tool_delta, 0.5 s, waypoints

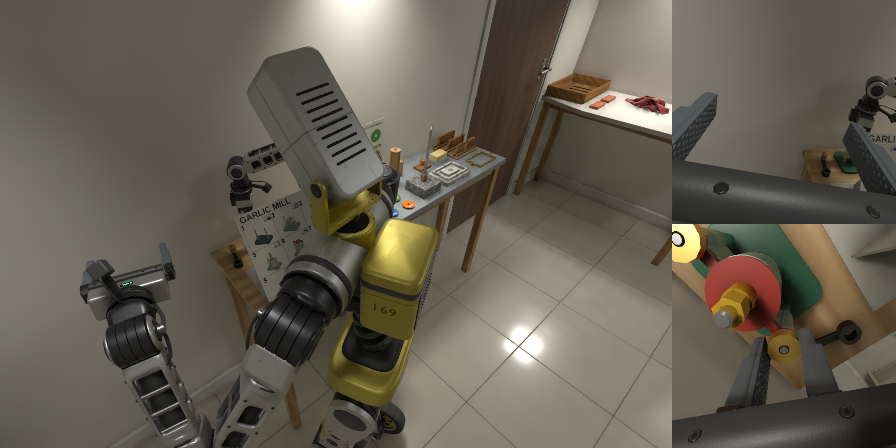R -329 768 981, 0 100 0, 20 0 -98, 26. L -404 459 477, -47 7 88, 88 8 46, 110. Base. Camera 898, -2 63 78, 100 3 0

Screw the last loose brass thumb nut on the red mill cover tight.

R499500500500499626494 L500500500 B500500500
